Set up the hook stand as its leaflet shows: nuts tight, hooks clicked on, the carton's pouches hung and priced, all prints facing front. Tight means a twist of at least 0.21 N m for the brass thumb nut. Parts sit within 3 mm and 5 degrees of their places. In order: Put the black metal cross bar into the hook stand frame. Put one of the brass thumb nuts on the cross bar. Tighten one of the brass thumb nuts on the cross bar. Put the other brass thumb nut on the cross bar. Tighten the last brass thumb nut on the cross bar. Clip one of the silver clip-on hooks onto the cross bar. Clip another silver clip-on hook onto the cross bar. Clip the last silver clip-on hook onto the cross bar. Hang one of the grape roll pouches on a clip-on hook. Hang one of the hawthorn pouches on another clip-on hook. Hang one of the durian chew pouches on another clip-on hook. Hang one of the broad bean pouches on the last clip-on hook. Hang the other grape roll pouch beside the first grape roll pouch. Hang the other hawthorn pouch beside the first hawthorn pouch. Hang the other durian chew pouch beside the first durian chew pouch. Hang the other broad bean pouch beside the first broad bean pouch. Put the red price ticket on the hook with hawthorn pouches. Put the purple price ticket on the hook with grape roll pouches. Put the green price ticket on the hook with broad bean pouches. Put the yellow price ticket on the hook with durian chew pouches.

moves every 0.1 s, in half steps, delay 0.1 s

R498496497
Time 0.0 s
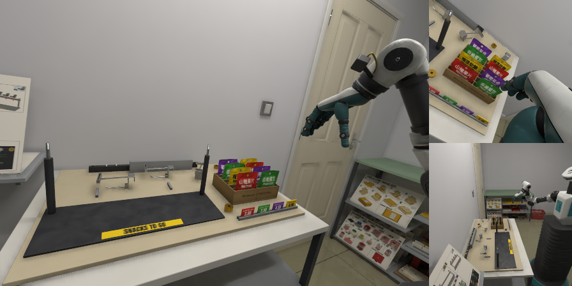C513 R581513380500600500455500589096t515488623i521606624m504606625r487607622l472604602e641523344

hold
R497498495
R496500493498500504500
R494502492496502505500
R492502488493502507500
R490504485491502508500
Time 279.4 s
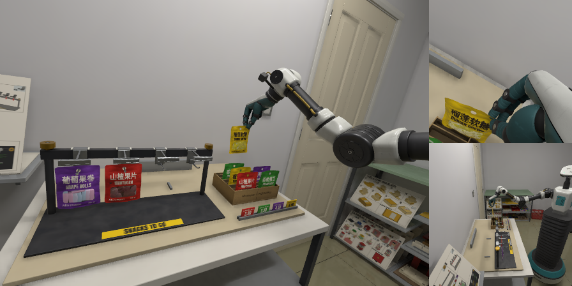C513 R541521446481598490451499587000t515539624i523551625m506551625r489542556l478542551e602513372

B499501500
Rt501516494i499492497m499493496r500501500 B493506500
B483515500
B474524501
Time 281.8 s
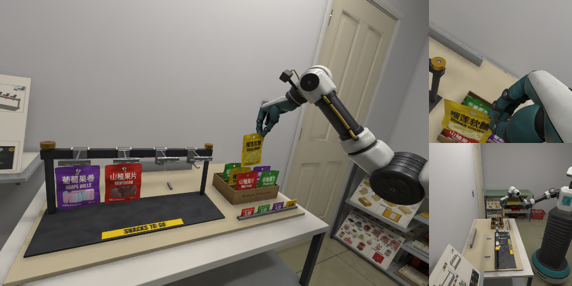C513 R546521410482598497450493586000t515539624i525551625m506551625r490543556l478542551e616526353

R434518402506498501500
R432520409504498502500
R429522412505498504500
R428526418505498504500
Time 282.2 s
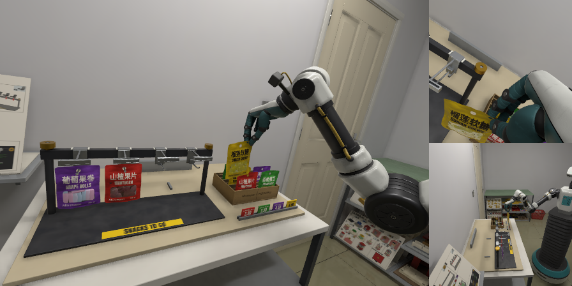C513 R533526391480598500449490585000t515539624i525551625m506551625r490543556l478542551e605536340

R425530420503498505500
R421530425503498505500
R419532429504498507500
R414536432506500508500
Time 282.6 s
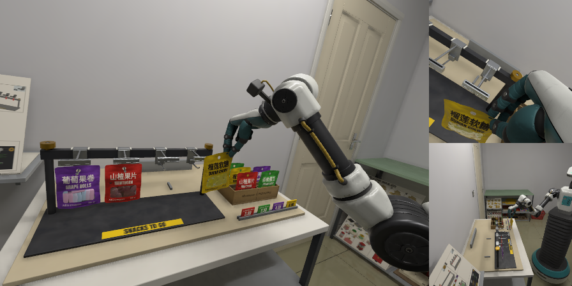C513 R517532376477597503448485584000t515539624i525551625m506551625r490543556l478542551e593541322

R413540442504500509500
R416540465503500508500
R423538493503500508500t502516494m499494497
R440524526503498508500
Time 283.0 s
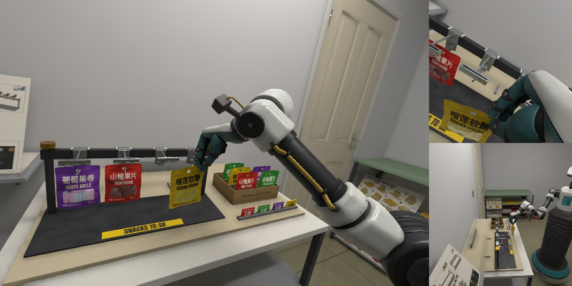C513 R499541367472596505449481584000t515539624i525551625m506552625r490543556l478542551e585541308

R458510549503494505500
R473500557502490503500
R480500545502486503500
R485500532501482504500
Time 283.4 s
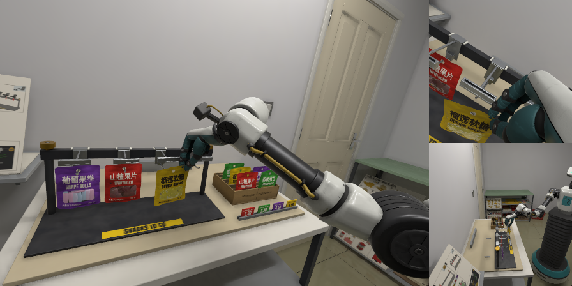C513 R491544374470595505446479581000t515540624i525551625m505552625r490543556l478542551e582535313

R486500519498480504500
R484502508498484504500
R483506499498490504500
R489504495
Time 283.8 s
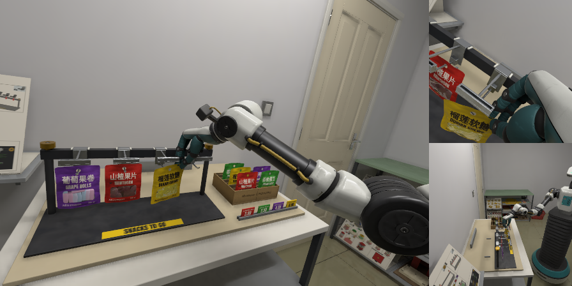C513 R486546379467595500436478574000t515540624i525551625m505552625r490543556l478542551e581530318

hold
hold
hold
R502496499
hold
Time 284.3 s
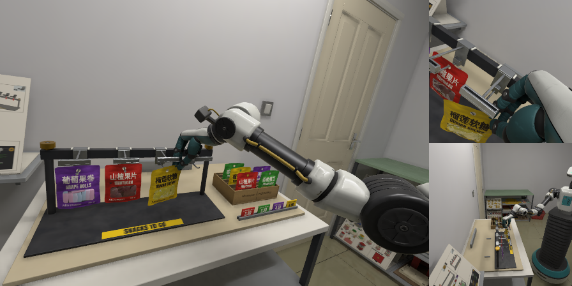C513 R485546379467594499436478573000t515540624i525551625m505552625r490543556l478542551e581530318

hold
R498498501500502500500
R496498508498504501500
R494498509497506499500
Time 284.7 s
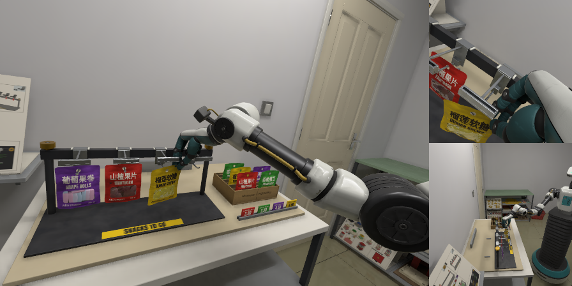C513 R485547380467594499436478574000t515540624i525551625m505552625r490543556l478542551e581529318

R496496508497508499500
R498496504499506498500
R499498503499506498500
R497502507502508499500
